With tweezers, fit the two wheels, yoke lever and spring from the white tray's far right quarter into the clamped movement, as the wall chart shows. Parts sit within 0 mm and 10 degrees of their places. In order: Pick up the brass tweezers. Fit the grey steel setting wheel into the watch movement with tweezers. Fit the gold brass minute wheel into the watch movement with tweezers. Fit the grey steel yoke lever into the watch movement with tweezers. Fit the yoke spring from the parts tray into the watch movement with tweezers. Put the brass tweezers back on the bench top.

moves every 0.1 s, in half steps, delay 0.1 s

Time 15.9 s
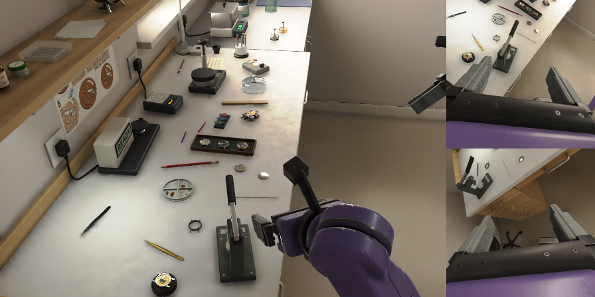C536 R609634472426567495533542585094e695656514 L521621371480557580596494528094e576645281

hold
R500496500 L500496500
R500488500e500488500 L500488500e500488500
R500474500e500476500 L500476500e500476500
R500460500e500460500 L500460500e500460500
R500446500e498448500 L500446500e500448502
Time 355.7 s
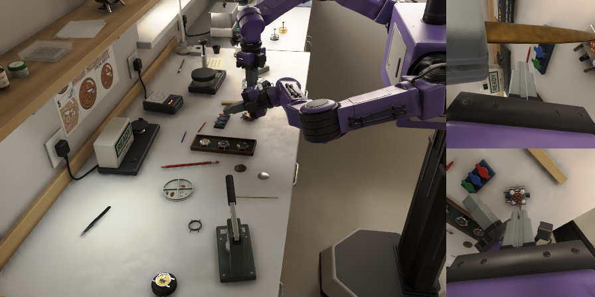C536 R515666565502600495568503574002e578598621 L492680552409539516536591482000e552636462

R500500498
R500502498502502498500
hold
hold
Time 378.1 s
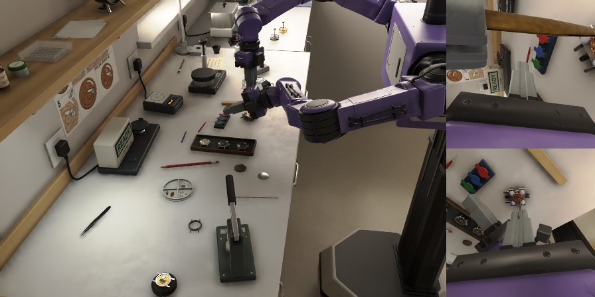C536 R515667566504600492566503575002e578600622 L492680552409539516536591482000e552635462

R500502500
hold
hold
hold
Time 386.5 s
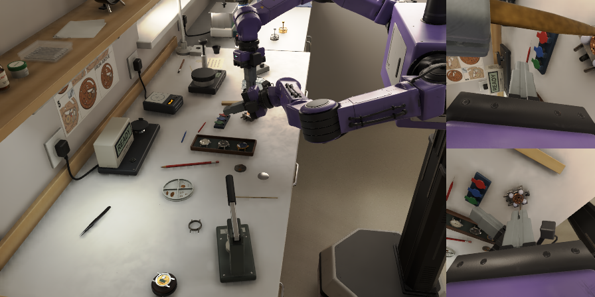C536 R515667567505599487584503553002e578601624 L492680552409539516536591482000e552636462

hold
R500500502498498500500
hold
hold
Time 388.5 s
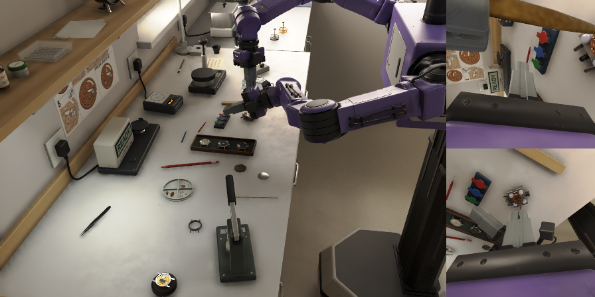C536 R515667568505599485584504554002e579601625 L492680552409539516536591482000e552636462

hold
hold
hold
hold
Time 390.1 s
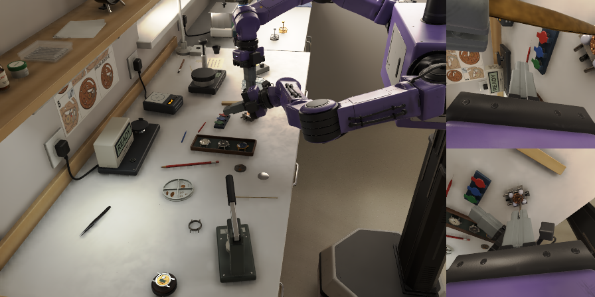C536 R514667568506599485583504556002e579602625 L492680552409539516536591482000e552635462

hold
hold
R500500500500498500500
R500500500500496500500
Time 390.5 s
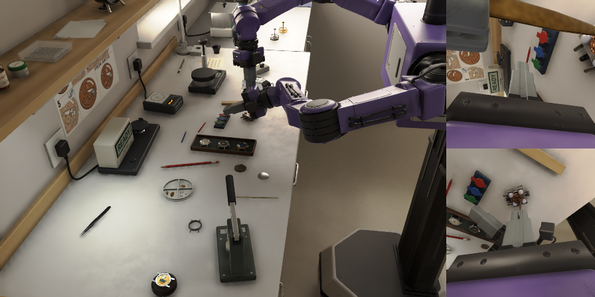C536 R514667568506599485583504556002e579602625 L492680552409539516536591482000e552635462

hold
hold
hold
hold
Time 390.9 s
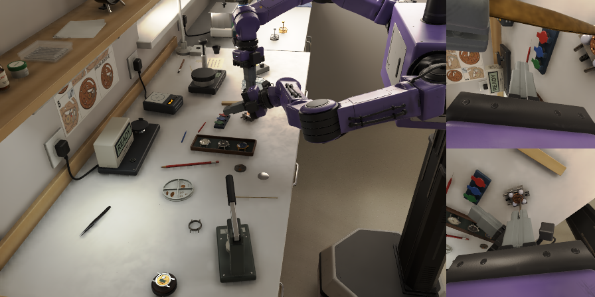C536 R514667568506599485582504557002e578602625 L492680552409539516536591482000e552635462

hold
hold
hold
R500498500500498500500
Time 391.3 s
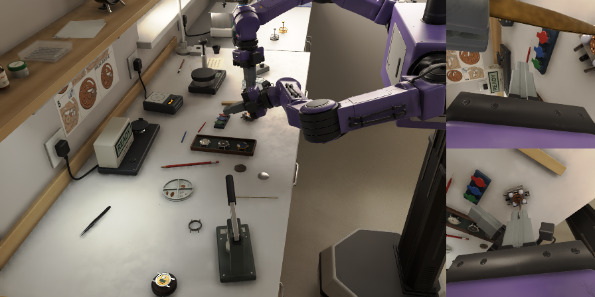C536 R514667568506599485582504557002e578602625 L492680552409539516536591482000e552636462

R500496500500496500500
hold
hold
hold
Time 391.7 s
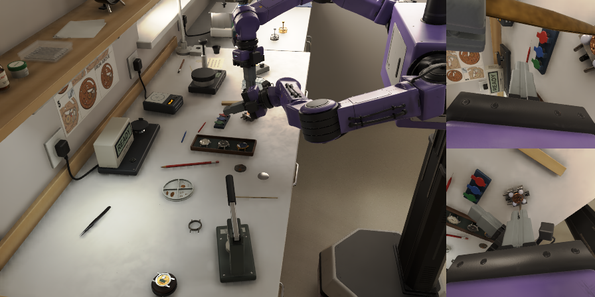C536 R514667568506599485581504558002e578602625 L492680552409539516536591482000e552636462

hold
hold
hold
hold
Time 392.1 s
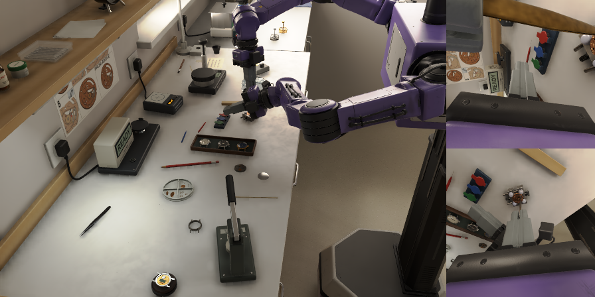C536 R514667568506599485581504558002e578602625 L492680552409539516536591482000e552635462

R500492498
R498482496
R498470492
R500464490
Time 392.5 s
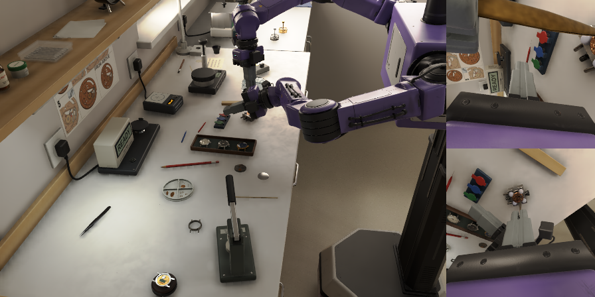C536 R514665567507599485581504558002e578601624 L492680552409539516536591482000e552635462

R500472492
hold
R500492498
hold
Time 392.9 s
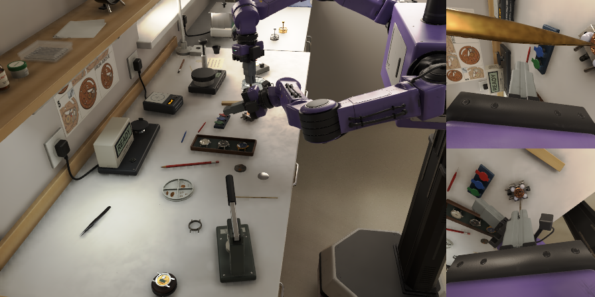C536 R514661566507599485581504558002e579599623 L492680552409539516536591482000e552636462

hold
hold
R500496500500500500490 L502476492
R500492500500498500500 L504456488e499480482
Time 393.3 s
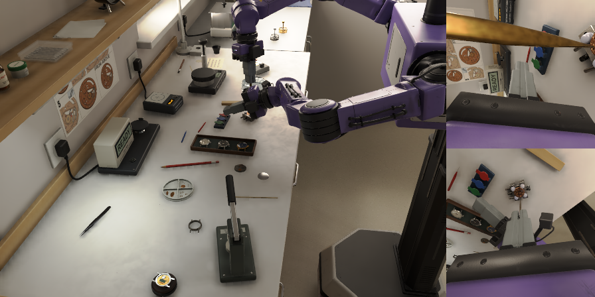C536 R514661566507599485581504558002e579599623 L492680552409539516536591482000e552635462

R500490500498496502500 L512444498e498476490
R502490502498492504500 L523448513e496478504
R504492504498490508500 L521464517
R506494506498486510500 L515480515
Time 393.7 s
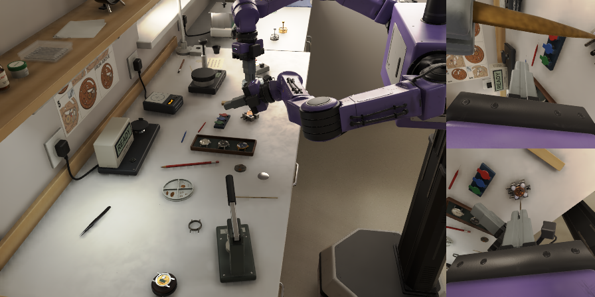C536 R514660566506599484580505560002e579598624 L494673551410539517536591482000e551632461

R508496508496480512500
R510496510495476514500
R512496510495470518500
R515494513495466520500
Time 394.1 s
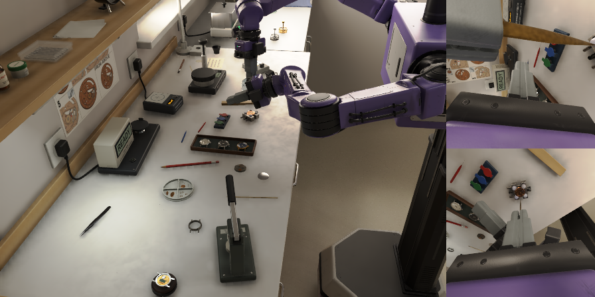C536 R515659567501599483572511568002e582598629 L495671553409539516536591482000e551631462

R515494517493462524500
R517496519493458526500
R517496519493456528500
R517498519493456526500
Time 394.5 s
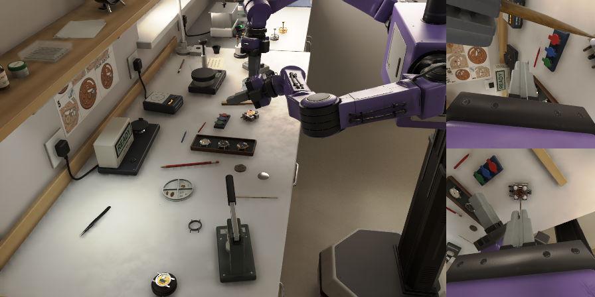C536 R517659570492597479555522580002e587599636 L495671553409539516536591482000e551631462

R515498519493460524500
R511498518493464522500
R511500518495468520500
R509500516495470520500
